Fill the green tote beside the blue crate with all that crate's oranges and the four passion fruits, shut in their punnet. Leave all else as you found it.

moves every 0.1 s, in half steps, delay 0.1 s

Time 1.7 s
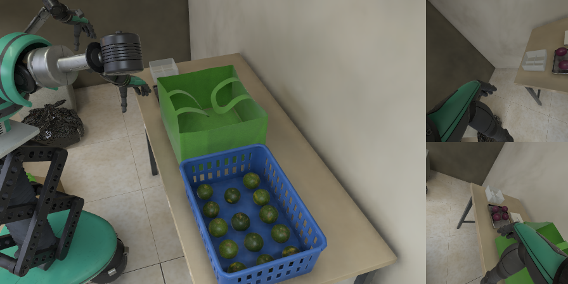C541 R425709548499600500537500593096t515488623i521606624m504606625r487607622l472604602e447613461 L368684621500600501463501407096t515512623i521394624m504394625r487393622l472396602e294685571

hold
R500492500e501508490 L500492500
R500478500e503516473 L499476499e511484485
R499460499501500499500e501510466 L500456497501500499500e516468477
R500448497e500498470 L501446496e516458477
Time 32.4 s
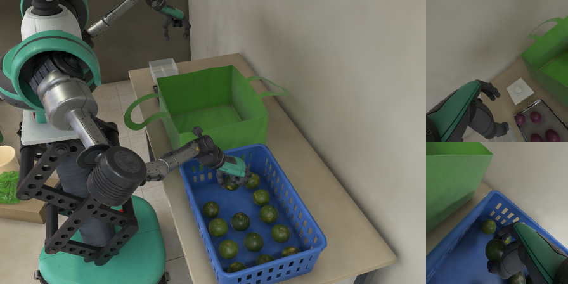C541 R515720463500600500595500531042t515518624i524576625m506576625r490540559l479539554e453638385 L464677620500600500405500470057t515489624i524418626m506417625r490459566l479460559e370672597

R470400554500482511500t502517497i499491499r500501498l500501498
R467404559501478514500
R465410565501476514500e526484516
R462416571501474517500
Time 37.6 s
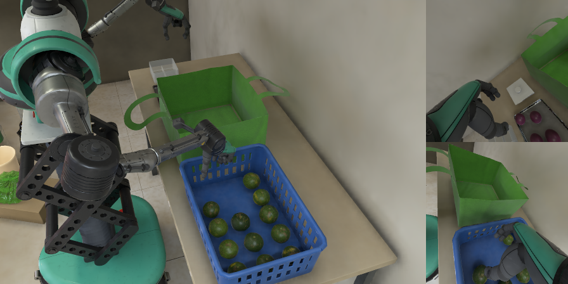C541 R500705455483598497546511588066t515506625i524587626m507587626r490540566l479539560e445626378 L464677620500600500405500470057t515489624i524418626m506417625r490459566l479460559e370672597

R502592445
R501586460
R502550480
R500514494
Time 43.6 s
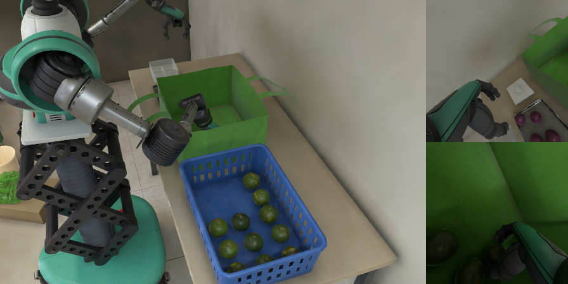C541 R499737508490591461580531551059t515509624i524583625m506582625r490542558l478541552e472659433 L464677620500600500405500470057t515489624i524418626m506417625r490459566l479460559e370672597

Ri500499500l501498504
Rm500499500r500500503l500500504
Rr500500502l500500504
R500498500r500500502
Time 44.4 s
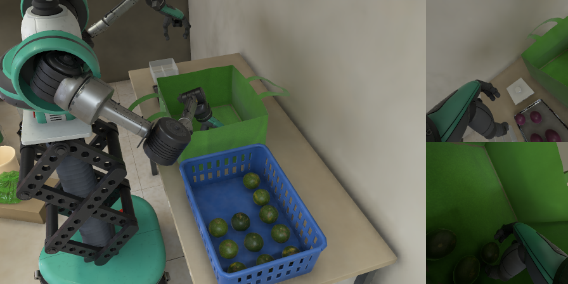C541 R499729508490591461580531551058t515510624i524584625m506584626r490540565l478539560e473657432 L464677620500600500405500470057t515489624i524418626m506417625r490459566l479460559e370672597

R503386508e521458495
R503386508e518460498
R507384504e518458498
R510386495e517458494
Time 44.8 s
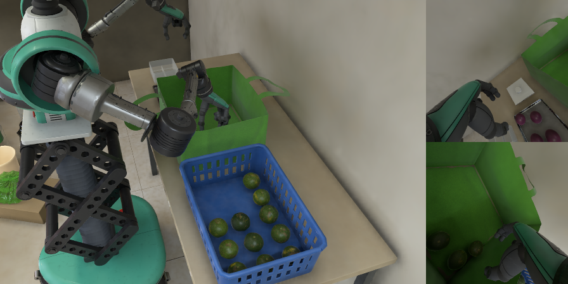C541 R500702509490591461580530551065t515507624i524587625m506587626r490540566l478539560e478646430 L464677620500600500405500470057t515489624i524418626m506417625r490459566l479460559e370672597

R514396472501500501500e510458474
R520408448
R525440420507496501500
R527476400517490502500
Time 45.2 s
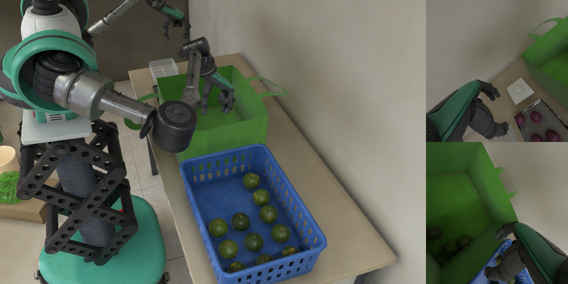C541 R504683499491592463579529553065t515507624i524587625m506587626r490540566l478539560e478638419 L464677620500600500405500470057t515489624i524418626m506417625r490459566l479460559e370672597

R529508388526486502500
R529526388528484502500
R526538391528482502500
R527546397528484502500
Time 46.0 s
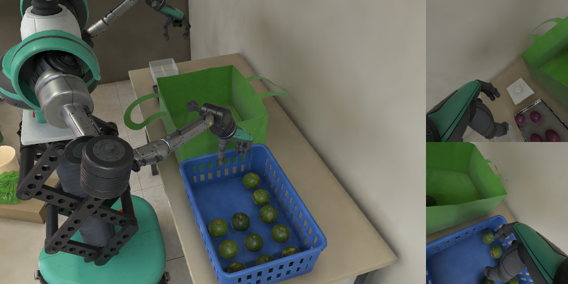C541 R515698459493599492567511573065t515507624i524587625m506587626r490540566l478539560e451629382 L464677620500600500405500470057t515489624i524418626m506417625r490459566l479460559e370672597

R526568413
R526570415
R522578423
R520584431
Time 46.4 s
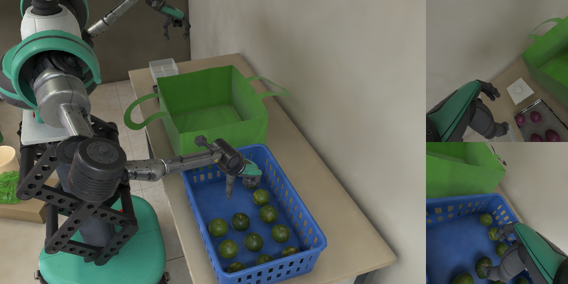C541 R521715438493599493567510573065t515507624i524587625m506587626r490540566l478539560e447629379 L464677620500600500405500470057t515489624i524418626m506417625r490459566l479460559e370672597

R512562454
R506526481
hold
R499498501
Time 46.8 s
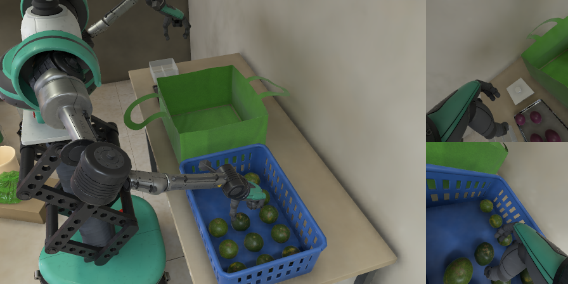C541 R523724433493599493567510573065t515507624i524587625m506587626r490540566l478539560e448632381 L464677620500600500405500470057t515489624i524418626m506417625r490459566l479460559e370672597

hold
hold
R499528501501492499500e507508507
R497554503504482496500e516522515
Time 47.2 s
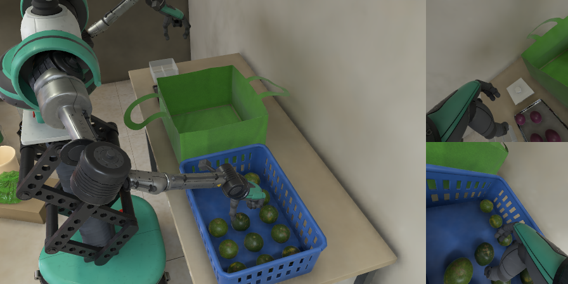C541 R523725433493600493566510575065t515507624i524587625m506587626r490540566l478539560e449633381 L464677620500600500405500470057t515489624i524418626m506417625r490459566l479460559e370672597

R496554502508474494500
R496540499511470494500
R499534499510474493500
R499534499505480494500
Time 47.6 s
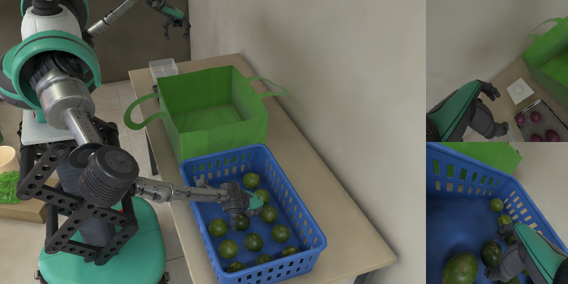C541 R523735433499600499551502586065t515507624i524587625m506587626r490540566l478539560e450639384 L464677620500600500405500470057t515489624i524418626m506417625r490459566l479460559e370672597

R499524499503488497500
hold
hold
Rt500503500i500497500m500497500
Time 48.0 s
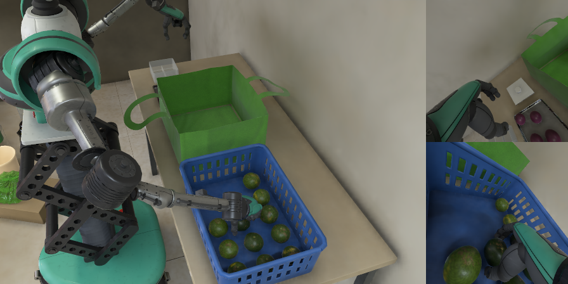C541 R522739433500600500546500589065t515507624i524587625m506587626r490540566l478539560e451642385 L464677620500600500405500470057t515489624i524418626m506417625r490459566l479460559e370672597

Rt500509500i500492500m500492500
Rt500512500i500488500m500488500
Rt500512500i500488500m500488500
Rt500503500i500499500m500500499
Rt501510499i499498500m500499499r500500497l501500498
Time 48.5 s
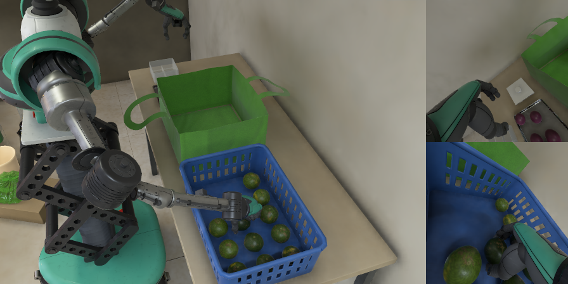C541 R523739433500600500546500589050t515513625i524578626m506578626r490540566l478539560e451642385 L464677620500600500405500470057t515489624i524418626m506417625r490459566l479460559e370672597

Rt501517497i499495499m500496498
Ri499493499r500500497l501500497
R499494501t501517497i499489498m500490498r500500497l501500497
R497476506i499488499m500489498r500500497
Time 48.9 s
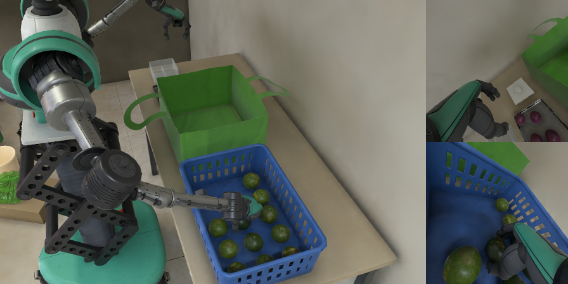C541 R522739433500600500546500589048t515517624i524580625m506579625r490540563l479539557e451642385 L464677620500600500405500470057t515489624i524418626m506417625r490459566l479460559e370672597

R495452514r500500497l501500498
R489430533r500500497l500500498
R482418549
R477416560m500492498r500501497l500500498
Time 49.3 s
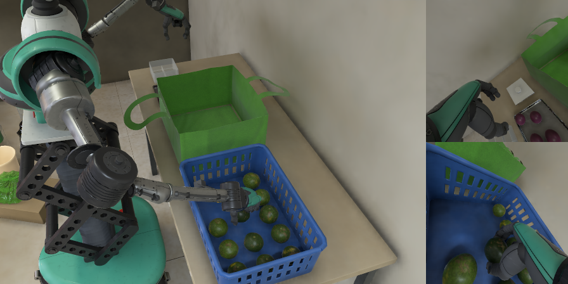C541 R521727438500600500546500589046t515516624i524578626m507578625r490540560l479539554e449634381 L464677620500600500405500470057t515489624i524418626m506417625r490459566l479460559e370672597

R475420566
R475424572500504503500
R474424576497508506500r499501499l500501499
R471426579495512506500
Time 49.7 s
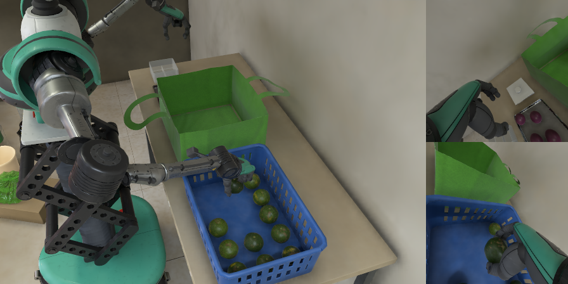C541 R516713450500600499547501588046t515516624i524578626m507578625r490541557l479539553e448630380 L464677620500600500405500470057t515489624i524418626m506417625r490459566l479460559e370672597

R471430582493516507500
R471434582492520509500r500501499l500501499
R471436585492522509500
R470438586491524510500e551516542
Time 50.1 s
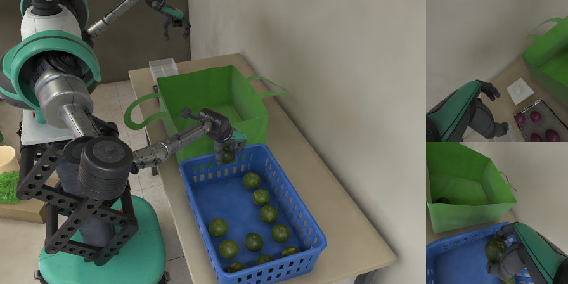C541 R509696469494600494558509581046t515516624i524578626m507578625r490542556l478541552e454631384 L464677620500600500405500470057t515489624i524418626m506417625r490459566l479460559e370672597

R468442588491524510500
R467448592491524510500
R466458596489524512500
R463476599488524510500
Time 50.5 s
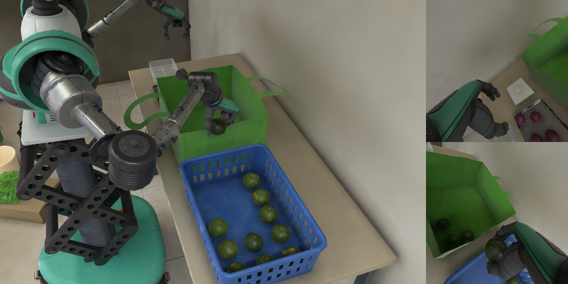C541 R502684488485598488570519569046t515516624i524578626m507578625r490542556l478541551e467636398 L464677620500600500405500470057t515489624i524418626m506417625r490459566l479460559e370672597

R463500596489522509500
R466534588492520509500
R471564573493516507500e523532581
R476586556494512503500
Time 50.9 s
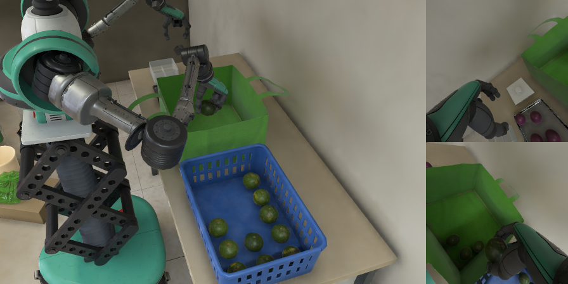C541 R495685505477596484577528557046t515517624i524578626m507578625r490542556l478541551e475641414 L464677620500600500405500470057t515489624i524418626m506417625r490459566l479460559e370672597

R483594542497508500500
R486602530
R490606523
R491608516
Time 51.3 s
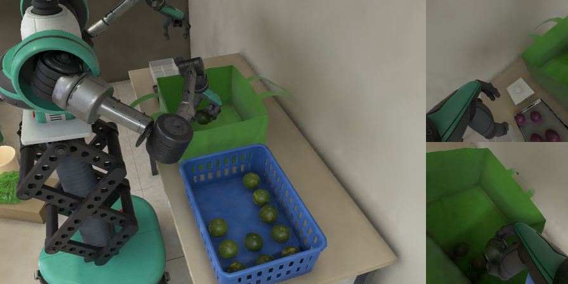C541 R491705515474595483580531551046t515517624i524578626m507578625r490542556l478541551e476650425 L464677620500600500405500470057t515489624i524418626m506417625r490459566l479460559e370672597

R493604513e485534519
R495596509
R497584503t501512499i499493499m500494499r500501500
R497566500t500504500i500498500m500498500r500501500
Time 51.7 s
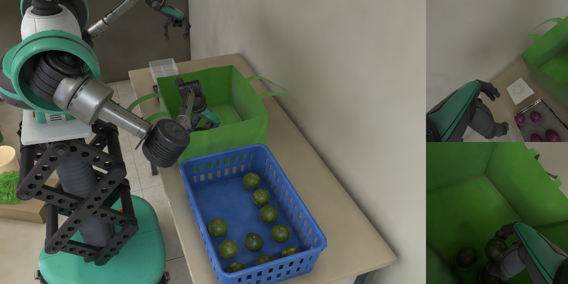C541 R489729519474595483580531551046t515517624i524578626m507577625r490542556l478541551e471659431 L464677620500600500405500470057t515489624i524418626m506417625r490459566l479460559e370672597

R500546500t500499500i500501500m500501500r500499500
R500524500500500500500t500499500i500501500m500501500r500499500
Rt500499500i500502500m500502500
Rt500498500i500502500m500502500
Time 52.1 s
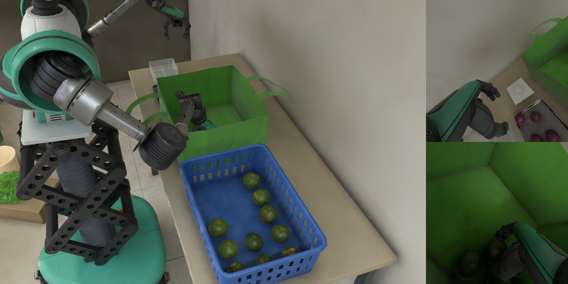C541 R489738519474595483580531551050t515514624i525580626m507579626r490542556l478541551e470662433 L464677620500600500405500470057t515489624i524418626m506417625r490459566l479460559e370672597

Rt500495500i500506500m500505500r500500501l500499501
Rt500494500i499506500m500506500r500498503l501498503
Rt500494500i499504499m500505499r500499506l501499505
Rt500498500i499500499m500502499l501499504
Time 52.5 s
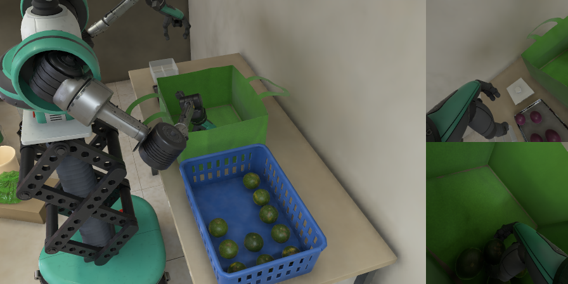C541 R489737519474595483580531551059t515510624i524585626m507584626r490541557l478540552e470662432 L464677620500600500405500470057t515489624i524418626m506417625r490459566l479460559e370672597

Ri500499500m500499500r500500503
Rt500501500r500500502l500500502
R500492500r500500502l500500502
R500462500r500500502
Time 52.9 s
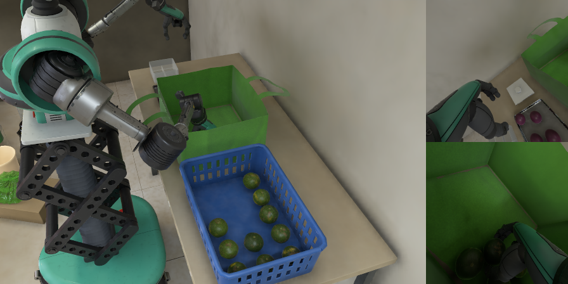C541 R489737519474595483580531551062t515508624i524586626m507585625r490540563l479539557e470661432 L464677620500600500405500470057t515489624i524418626m506417625r490459566l479460559e370672597

R500430497t500497500i500503500m500504500r500500502l500500502
R503406494503496500500t500495500i500505500m500505500r500500502e519462477
R502396491503494500500e521456471
R502392486506490500500e518456465
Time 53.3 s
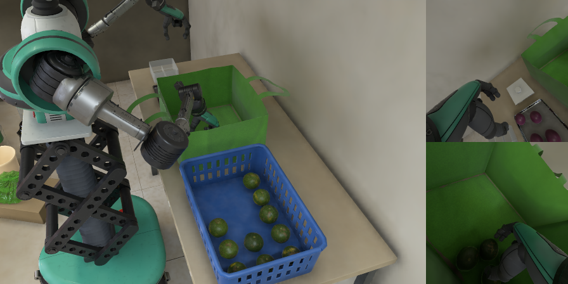C541 R490722518475595484580530553069t515505624i524589626m507589625r490540565l478539559e473655427 L464677620500600500405500470057t515489624i524418626m506417625r490459566l479460559e370672597

R503394479507486501500
R509396470508482500500
R510400460508480500500
R513408444508480500500
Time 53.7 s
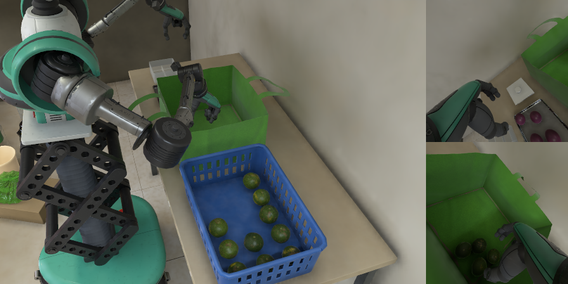C541 R491700513477597487574526563071t515504624i524590626m507590625r490541566l478539559e475646417 L464677620500600500405500470057t515489624i524418626m506417625r490459566l479460559e370672597

R517418431511478500500
R520440416511478500500
R524462406511478500500
R525488398511478500500
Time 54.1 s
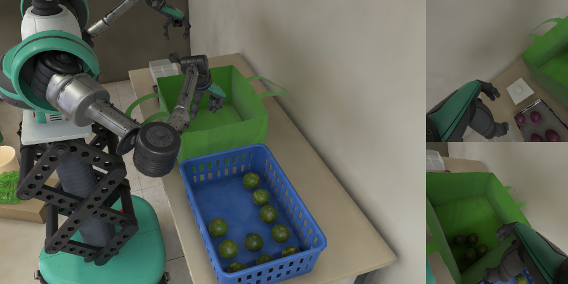C541 R494684498481598491563520575071t515503624i524590626m507590625r490541566l478539559e467637398 L464677620500600500405500470057t515489624i524418626m506417625r490459566l479460559e370672597

R528508395508480500500
R527524397508482500500
R524536400508484500500
R523544401507486498500
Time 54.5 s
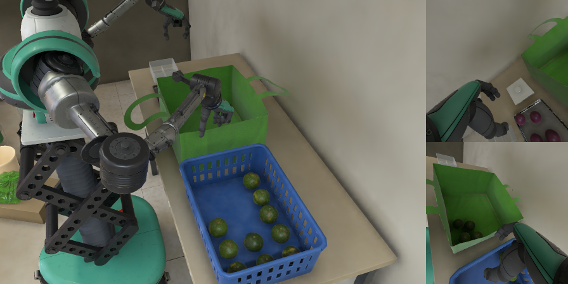C541 R500687476482598495552513585071t515503624i524590626m507590625r490541566l478539559e453630383 L464677620500600500405500470057t515489624i524418626m506417625r490459566l479460559e370672597

R520548404504488498500
R517550404503494500500
R513552406
R512556407
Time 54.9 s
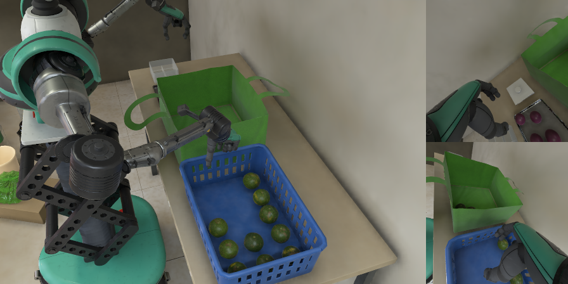C541 R504697456483598498546510588071t515503624i524590626m507590625r490541566l478539559e445625377 L464677620500600500405500470057t515489624i524418626m506417625r490459566l479460559e370672597

R507558409
R505562412
R503566416
R500578432
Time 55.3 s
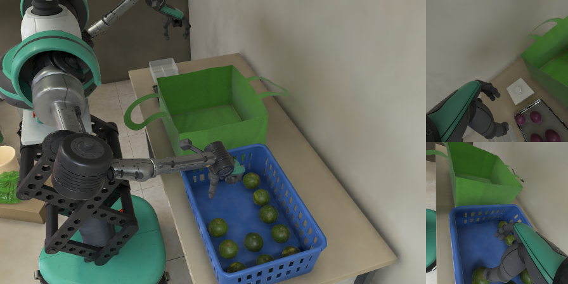C541 R506710437482598498546510588071t515503624i524590626m507590625r490541566l478539559e442623376 L464677620500600500405500470057t515489624i524418626m506417625r490459566l479460559e370672597

R499580450499498499500
R497552473
hold
hold
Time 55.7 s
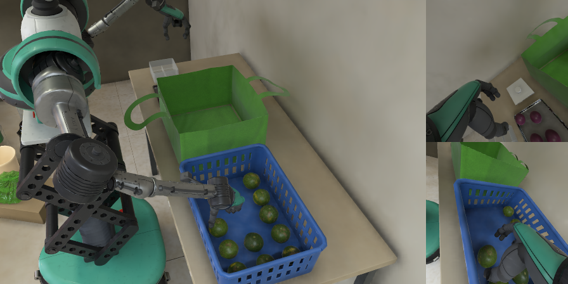C541 R506723428483598498546510588071t515503624i524590626m507590625r490541566l478539559e443627377 L464677620500600500405500470057t515489624i524418626m506417625r490459566l479460559e370672597

hold
hold
R500538500
R497574500
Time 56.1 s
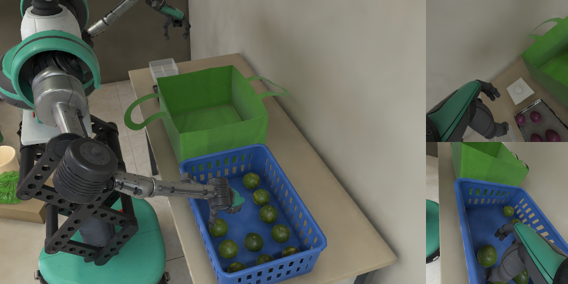C541 R505723428483598497546510588071t515503624i524590626m507590625r490541566l478539559e443627377 L464677620500600500405500470057t515489624i524418626m506417625r490459566l479460559e370672597

R497576500e519536518
R500554500e516524515
R501526501
hold
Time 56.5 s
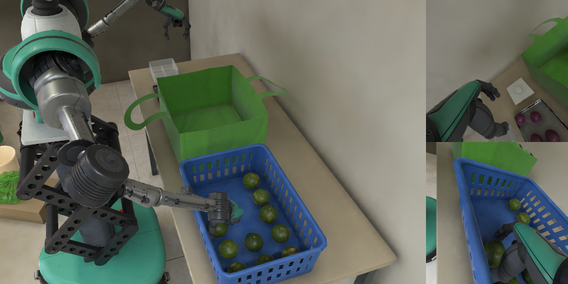C541 R505737428483598497546510588071t515503624i524590626m507590625r490541566l478539559e447634380 L464677620500600500405500470057t515489624i524418626m506417625r490459566l479460559e370672597

hold
Rt500504500i500498500m500497500
Rt500510500i500493500m500492500
Rt500513500i500489500m500488500
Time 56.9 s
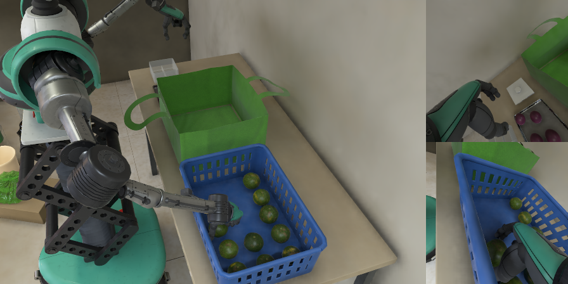C541 R505738428483598497546510588065t515507624i524588626m507587625r490541566l478539559e447634380 L464677620500600500405500470057t515489624i524418626m506417625r490459566l479460559e370672597

Rt500512500i500489500m500488500
Rt500498500i500490500m500495500
Ri500495500m499500500
Rt500503500i500499500m500498499
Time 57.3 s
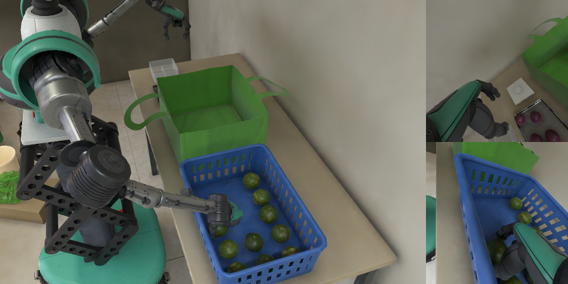C541 R505738428483598497546510588052t515511624i524576626m506578626r490541566l478539559e447634380 L464677620500600500405500470057t515489624i524418626m506417625r490459566l479460559e370672597

Rt501515499i499499500m500495499r500500498l501500498
Rt501519498i499494499m500491498r500500497
Ri499491498l501501497
R500496500t501517497i499488497m500488497r500500497
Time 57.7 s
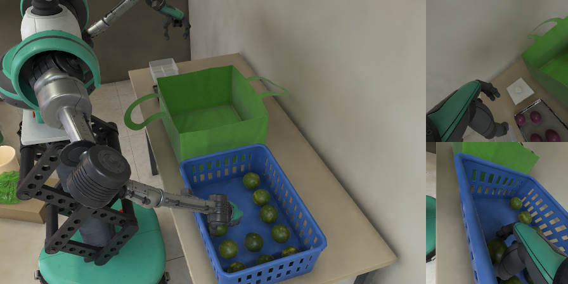C541 R505738428483598497546510588047t515515624i524577626m506577625r490541563l479539557e447634380 L464677620500600500405500470057t515489624i524418626m506417625r490459566l479460559e370672597

R499476507i499489498r500500497l501500498
R499452518l500500498
R499432537i499492499r500500497l500500498
R498420552
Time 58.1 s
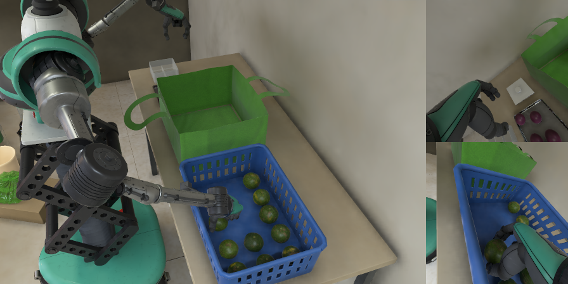C541 R505730432483599497546510588045t515515624i524575625m507576625r490540560l479540554e445630379 L464677620500600500405500470057t515489624i524418626m506417625r490459566l479460559e370672597

R497416565t500518497m499491498r500501497l500501498
R496418572500502503500
R496422575499502504500
R494424578499500504500m500491498r499501498l500501498
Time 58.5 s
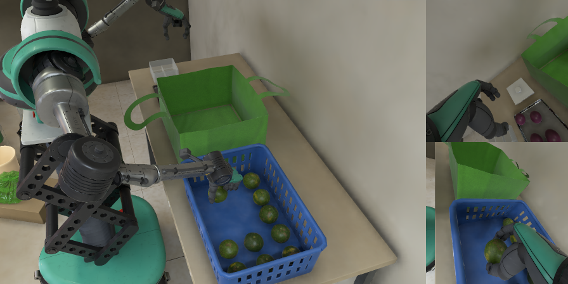C541 R504712446482598497546512588045t515515624i523575625m506576625r490541558l479541553e445627378 L464677620500600500405500470057t515489624i524418626m506417625r490459566l479460559e370672597

R494424581497500506500
R494428584497502506500
R494430587497502506500
R491432587498500509500
